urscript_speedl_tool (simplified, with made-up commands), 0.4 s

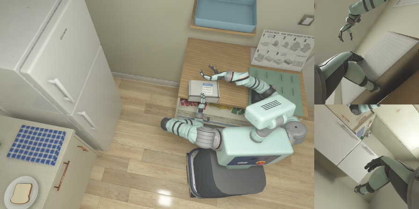R 273 964 695, -60 9 79, -80 -1 -60, 55, tips 12 6 105, 18 72 106, 3 73 105. L 314 1310 694, 8 5 100, 0 100 -5, 70, tips 13 3 105, 17 -79 107, 3 -79 106. Base. Camera 2250, -1 90 44, 100 1 0

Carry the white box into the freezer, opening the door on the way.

right: speedl(in_tool([0.000, 0.000, -0.001, 0.00, 0.00, 0.00]), a=5)
right: rq_move(82)
right: set_thumb([0.000, 0.000, 0.000])
right: set_index([0.000, 0.000, 0.000])
right: set_middle([0.000, 0.000, 0.000])
left: speedl(in_tool([0.000, -0.006, 0.000, 0.01, 0.00, 0.01]), a=5)
left: rq_move(81)
left: set_thumb([0.000, 0.000, 0.000])
left: set_index([0.000, 0.000, 0.000])
left: set_middle([0.000, 0.000, 0.000])
set_base([0.000, 0.000, 0.000])
